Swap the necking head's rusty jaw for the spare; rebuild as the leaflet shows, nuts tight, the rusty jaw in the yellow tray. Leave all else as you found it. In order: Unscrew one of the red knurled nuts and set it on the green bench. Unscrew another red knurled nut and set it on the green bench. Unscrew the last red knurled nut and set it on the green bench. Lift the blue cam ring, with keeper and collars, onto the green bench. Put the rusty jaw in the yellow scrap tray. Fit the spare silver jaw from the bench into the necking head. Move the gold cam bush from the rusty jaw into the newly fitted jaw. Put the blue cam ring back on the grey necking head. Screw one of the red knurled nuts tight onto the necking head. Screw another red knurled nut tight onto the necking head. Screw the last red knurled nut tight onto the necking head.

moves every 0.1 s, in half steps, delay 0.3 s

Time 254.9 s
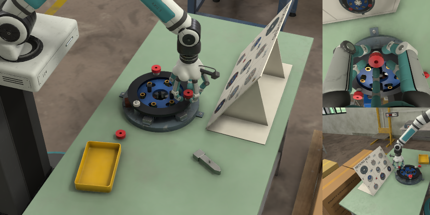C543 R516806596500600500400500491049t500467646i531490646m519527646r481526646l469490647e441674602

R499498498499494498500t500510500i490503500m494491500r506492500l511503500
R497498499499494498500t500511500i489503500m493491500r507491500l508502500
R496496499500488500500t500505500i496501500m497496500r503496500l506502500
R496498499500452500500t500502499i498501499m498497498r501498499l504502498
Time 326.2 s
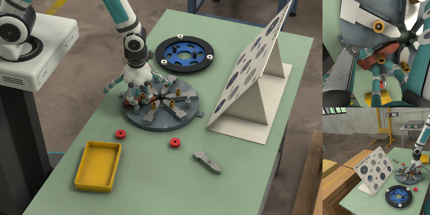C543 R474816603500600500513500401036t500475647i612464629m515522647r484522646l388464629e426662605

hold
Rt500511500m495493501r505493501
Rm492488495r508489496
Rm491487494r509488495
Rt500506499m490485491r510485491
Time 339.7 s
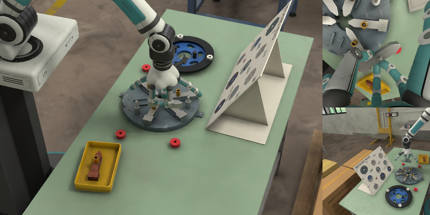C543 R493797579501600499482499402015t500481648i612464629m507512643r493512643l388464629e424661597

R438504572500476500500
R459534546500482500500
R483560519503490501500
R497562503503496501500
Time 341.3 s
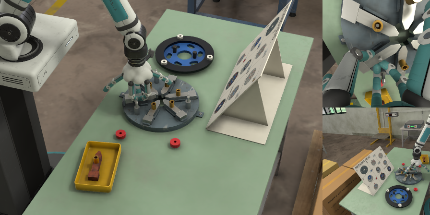C543 R474814603500600500513500401015t500481648i612464629m507512643r493512643l388464629e425661605

R497502499
hold
R497498499
hold
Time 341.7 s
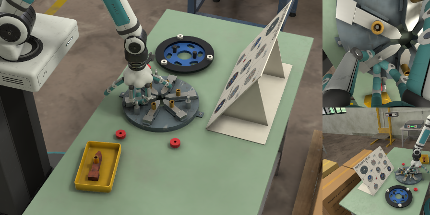C543 R474817603500600500513500401015t500481648i612464629m507512643r493512643l388464629e429663605

Rt500494500m502500498r498501498
Rt500488498m505507500r495507500
Rt500489497m505507500r495507500
Rt500489497m505507499r496507499
R497500499t500499501m506508501r494508501
Rt500504502m504505502r493508503
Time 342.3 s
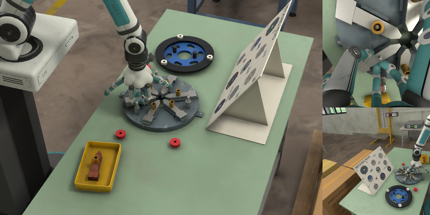C543 R474817603500600500513500401018t500478647i612464629m508512642r493513642l388464629e429663605

Rt500506502r491511505
Rr493509505
Rr496506504
Rt500501500m500499501r502498501
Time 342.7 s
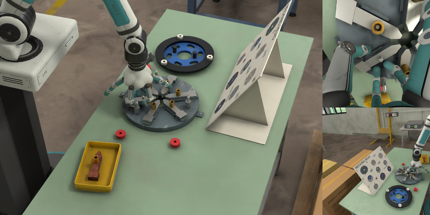C543 R474818603500600500513500401040t500470646i612464629m515522643r485522643l388464629e429663605

Rr505494498
Rr506492497
Rr508490495
R498496501t500498500i476507516m502501502r500500501l524507516
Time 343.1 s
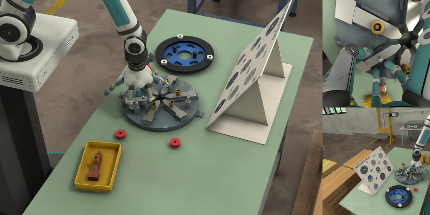C543 R474818603500600500513500401045t500474647i612464629m516523644r479530648l388464629e429664605

R497482499i469510518m501500502r500500502l531510518
R497466499t500498500i469510514l531510514
R496452499i478507506l521507506
R497444499i486505501l514504501
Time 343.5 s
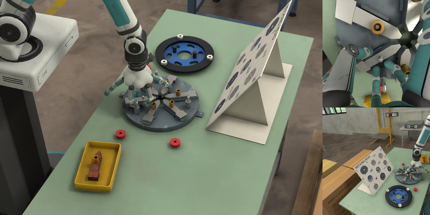C543 R474817603500600500513500401037t500474647i608465632m516523645r485521644l392465632e429663605

R497438497i489504500l511504500
R496438493i490503500l511503500
R487450475i490503500l511503500
R478468455i489503500l511503500
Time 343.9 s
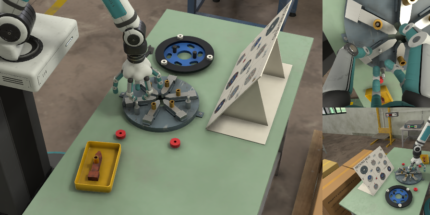C543 R474808603500600500513500401040t500472647i575476647m517523647r484523647l425476647e420658606

R472484444i489504500l511504500
R469494441i489504500l511504500
R468498439i489504500l511504500
R468500439i489504500l511504500
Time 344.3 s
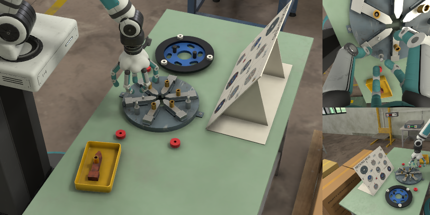C543 R471797598500600500513500401040t500472647i563480647m517523647r484522647l438479647e410654604

R470498438i489504500l511504500
R470498438i489503500l511504500
R468500439i488503500l512504500
R468500439i488503500l512504500
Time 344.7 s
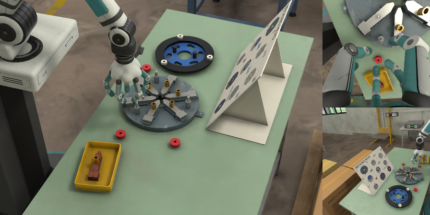C543 R465797584500600501513500401040t500472647i550484647m517523647r484522647l451484647e406653600

R468498439i488504500l512503500
R468498439t500501499i498501499m499499499r501499499l502500499
R471498440t500505498i496502498m495494497r504494497l504501498
R471500440t500499500i495502500m500500499r499500500l504502500
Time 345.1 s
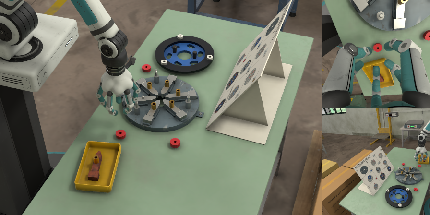C543 R459797573500600501513501401040t500472647i538487647m517523647r484522647l462488647e403652596

R468500439t500498501m501501501
R468500439l503501501
R471498440
R471500440r500501500
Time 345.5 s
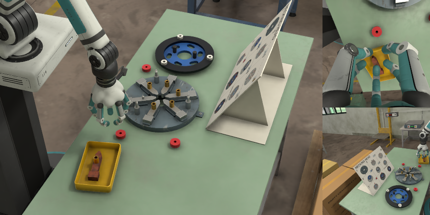C543 R453797559500600501513500401034t500475645i531490646m514520645r486520645l469490646e402653592

R471506447
R476514453
R482524466
R488532479
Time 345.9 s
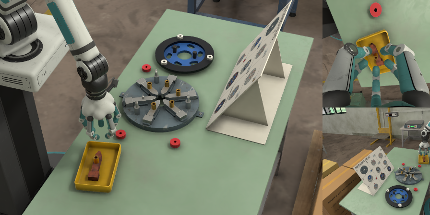C543 R446797545501600500513500401040t500472647i526492647m516522647r483522647l473491647e401653587

R494530489
R497522497
R498512501
R498502501
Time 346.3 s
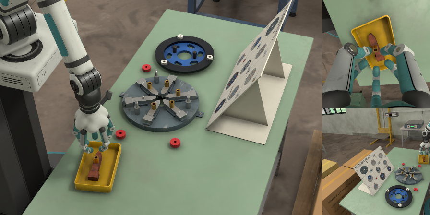C543 R441802536500600501513500401040t500472647i526492647m516522647r484523646l473491647e403656580

hold
hold
R496526499t500502500i498500500m498498500r501499500l502501500
R494552500t500501500i499500500r500499500l501500500
R494556500t500509496i488504495m492489494r507490495l512504495
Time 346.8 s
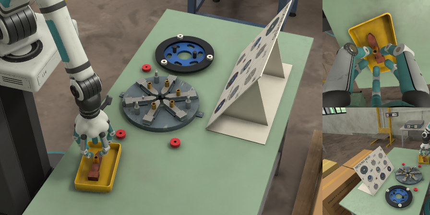C543 R441805535500600500513500401040t500472647i526492647m516522647r484523646l473491647e405658577

R496546501t500502500i499501500m499498500r501499500l501500500
R498526501t500502499i497501499m498497499r502498499l503501499
Rt500509496i487504494m492489494r508490494l513504494
R498498501t500499501i502499501m502502501r499501501l499500501
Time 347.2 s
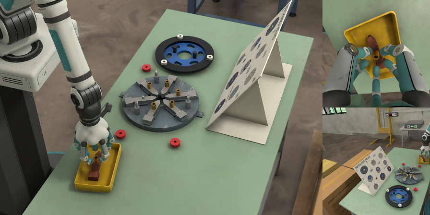C543 R440814535500600500513500401033t500475646i523492646m514519646r485520646l476492646e410662572

Rt500502500i497501499m498498499r502498499l503501499
Rt500494503i509497504m506509504r495506504l492497504
Rt500499502i503499503m501502503r498503503l497499503
Rt500502501i499500502m499499502r500499502l501500502
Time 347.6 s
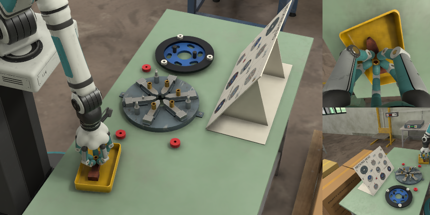C543 R440818535500600500513500401017t500482643i515495643m508511643r491513642l485495643e411664569

R498498501500498500500t500507501i493502501m495493501r504495501l507502501
R498498501500496500500t500506500i495502500m497495500r506492500l505502500
Rt500505500i495502500m497495500r503496500l505502500
R500500500500498500500t500505500i495502500r503496500l505502500
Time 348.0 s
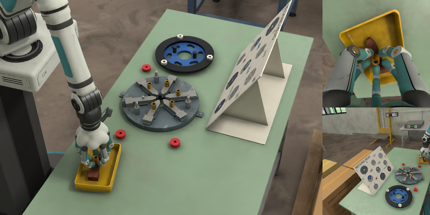C543 R440818535500600500513500401027t500478647i521493647m512517647r487518646l479493647e411664569

R500494500500496500500t500504498i495502497m496495497r502497497l505502497
R498476501t500506496i491503495m494492494r505493495l509503495
R499456503t500508494i489504492m492489491r507490492l512504492
R503436509m493490492
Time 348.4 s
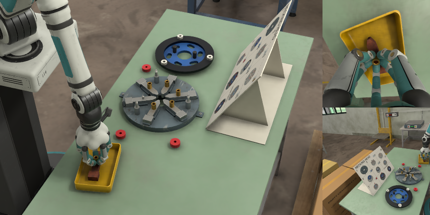C543 R440818535500600500515500401015t500484647i515495647m509512647r491512647l485495647e412664569

R510426524500502500500i491503494m493490493r506491494
R523434549
R535452572
R544474586
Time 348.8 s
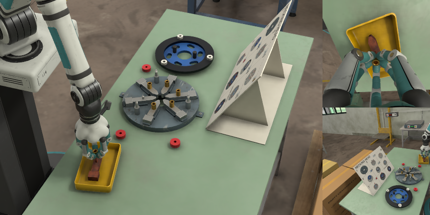C543 R441811536500600500516500401011t500485646i513496646m507510646r492511646l486496646e407659576

R548492589502502499500
R548500591
R548500591
R546500592
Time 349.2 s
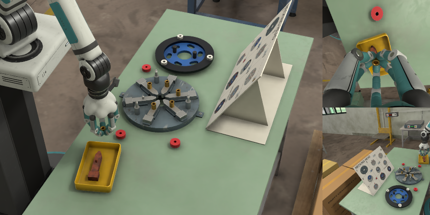C543 R449798551500600499515499401011t500485646i513496645m507510646r492511645l487496646e402653589

R546500592502502499500
R548500591
R548500591
R548500591
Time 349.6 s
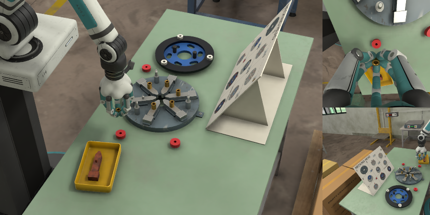C543 R458798568500600500514500401011t500485646i513496645m507510646r492511645l487496646e405653596

R545502588502502499500
R539514576i491504495m494490494r504491495l511503493
R530530555
R516540528
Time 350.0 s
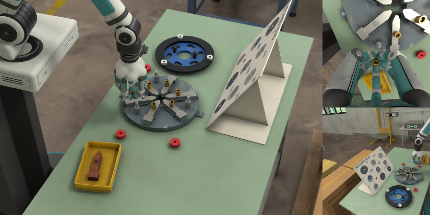C543 R469798589500600500514500401011t500485646i513496645m507510646r492511645l487496646e410654602

R504538507
R497522499
hold
hold
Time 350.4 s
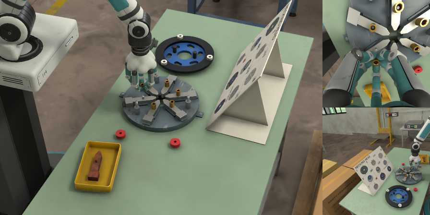C543 R477803604499600500513500401011t500485646i513496646m508510646r492511645l487496646e419658606

hold
hold
hold
R497500497
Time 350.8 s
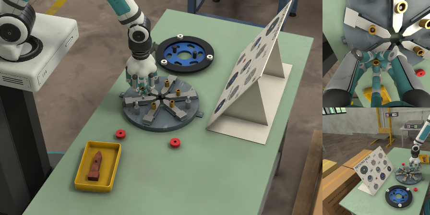C543 R477807604500600500513500401011t500485646i513496646m507510646r492511645l487496646e422659606

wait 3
R499508498
R499518498
R497522499
R497520499
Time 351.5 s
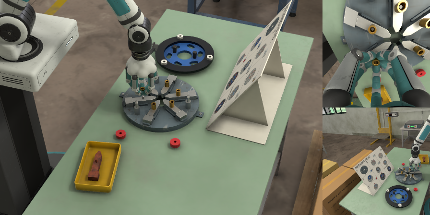C543 R477807604500600500513500401011t500485646i513496646m507510646r492511645l487496646e422659606

R496516499499500498500
R496512499
R496506499
Rt500508496i492504495l510504494
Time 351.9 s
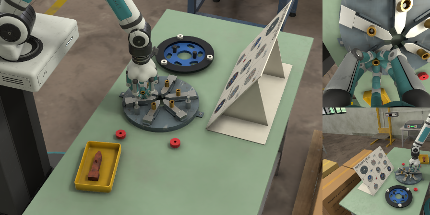C543 R477812604500600500513500401011t500485646i513496646m507510646r492511645l487496646e426662606

hold
hold
Rt500504498i496502498m497495497r502496498l505502497
R497498499500498500500t500500499i499500500m500499500r500499500l500499500
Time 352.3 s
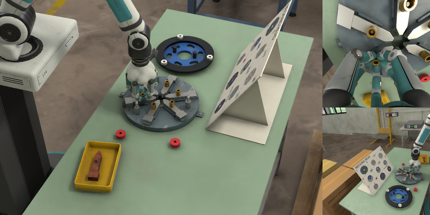C543 R477814604500600500513500401011t500485646i513496646m508510646r492511645l487496646e427662606

R497498499500496500500t500499500i501500500m500501500r500501500
Rm500501500r499501500l499500500
R497498499500498500500t500499500i501500500m501501500
R497494499500496500500r499501500l499500500
R497472499500498500500t500495500i505498500m503504500r497504500l495499500
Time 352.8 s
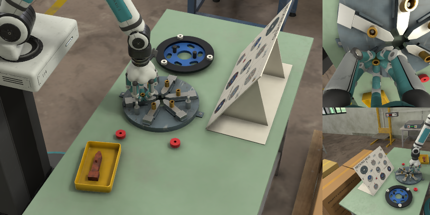C543 R477814604500600500514500401014t500484646i514495646m508511647r492512646l486495646e427662606

R499446503500502500500t500491500i509497500m506508500r495507500l492497500
R509432520500510500500t500489500i512496500m508511500r493510500l489496500
R523432543500518500500t500488501i513496501m508511500r492511501l488496501
R538456567500520500500t500488501i512496501m508511500r492511501l487496501
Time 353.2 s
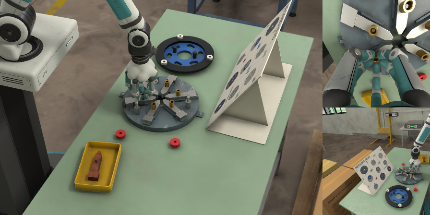C543 R477810604500600500516500401020t500481646i517495646m510514647r490514646l483494646e425661606

R548482585502518499500t500488500i512496500m508510500r492510500l488496500
R553496592502518499500t500489500i512496500m508510500r492510500l488496500
R553498594500520500500t500489500i512496500m507510500r493510500l488496500
R551500592500520500500t500489500i512496500m507510500r493510500l488496500
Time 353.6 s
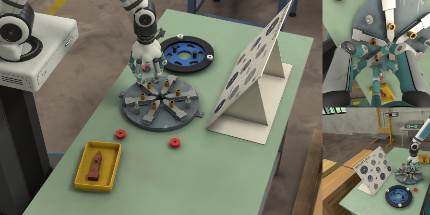C543 R483798616500600499503499400050t500466647i531490647m519526646r481526647l469490647e418657610

R551498592502520499500t500490500i510497500m506509500r494509500l490497500
R551498592502520499500l493498500
R551498592502518499500t500497500
R551498592502518499500
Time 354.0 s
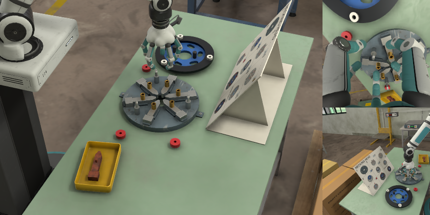C543 R496798637500600499488499401078t500452647i545486647m528538647r473538646l455485647e426662619

R550500589502520499500
R544514580501520497500
R537528565501520497500
R522538539502518499500
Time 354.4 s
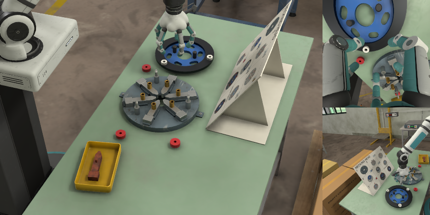C543 R508798658499600499473499404088t500448647i549484647m530542646r470542646l451484647e433670628

R508540516502516499500
R501524502501512497500
hold
hold
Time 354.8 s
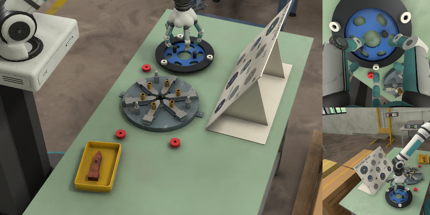C543 R515804670499600500461499408088t500448647i549484647m530542646r470542646l450484647e441680636

hold
R497498499t500499500i506498500m498497500r502497500l494498500
hold
Rm498497500r502497500l494498500
Ri506498500m498497500r502497500l494498500
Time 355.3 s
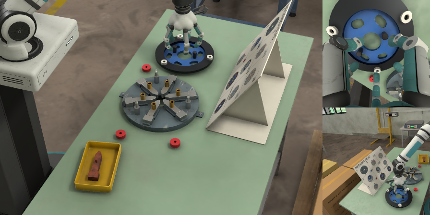C543 R515808670500600500456500410088t500448647i549484647m530542646r470542646l450484647e442681637

Ri506498500m499498500r501498500l494498500
Ri506498500l494498500
Ri505498500
Ri503499500
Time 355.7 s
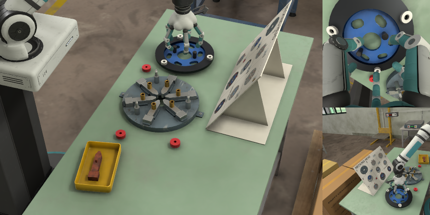C543 R515808670500600500456500410084t500447647i555482647m528539647r472539646l444482647e442681637

hold
hold
R499522503500502500500
R498546505500506500500
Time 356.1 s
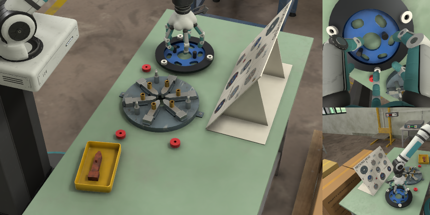C543 R515808670500600500456500410083t500447647i562480647m528538647r472538647l438480647e442681637

R497550503
R498538501500502500500
R497520499
hold
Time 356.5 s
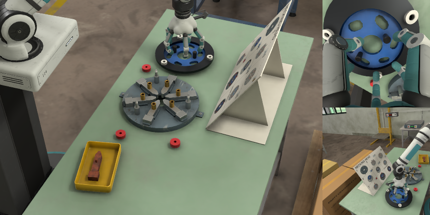C543 R515814671500600500453500411083t500447647i562480647m528538647r472538647l438480647e444684638

hold
hold
R497498499
R497500499t500504500i497501500m501501500r499501500l503501500
R497502499i494502500l506502500
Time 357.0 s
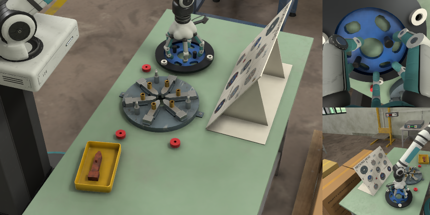C543 R515819671500600500453500412083t500447647i562480647m528538647r472538647l438480647e446688639

R497502499i491503500l509503500
Ri489503500l511504500
R498500501t500502500i498500500m498498500r502498500l502501500
Rt500508498i489503499m493491498r507491498l510503499
Rt500515496i479506497m487483494r513483494l521506497
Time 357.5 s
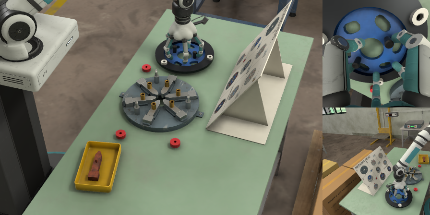C543 R515819671500600500453500412081t500450647i558481647m529539647r472539646l442481647e446688639

Rt500518495i472508495m485479492r515479492l528508495
R498498501t500493502i487503500m506508502r494509502l512502500
Ri486502500l513502500
R497498499t500486503i484501500m512517505r488517505l515501500
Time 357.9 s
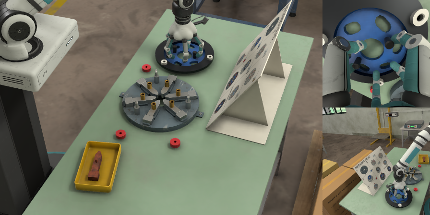C543 R515820671500600500453500412063t500458645i557483646m523531645r478531645l444483647e446688639

Ri481502499l517501499
R498500501i479502498l519502498
Ri478502498l521502498
Ri476502497l523502497
